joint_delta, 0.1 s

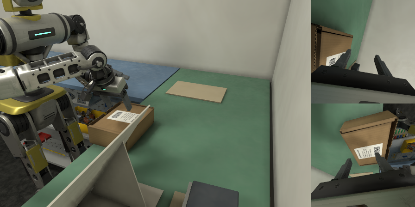R joints 75 32 -75 95 88 -75 -34, 474 -34 150, 5 43 -90, -100 -5 -8, 70. L joints 9 9 -54 130 -53 -91 -40, 413 89 168, 93 24 -29, 29 6 96, 70. Torso joints 458. Base. Camera 918 -624 511, -41 80 -44, 89 46 0

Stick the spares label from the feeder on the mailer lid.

R521580515540551476466500 L504525513512429497526499 T499
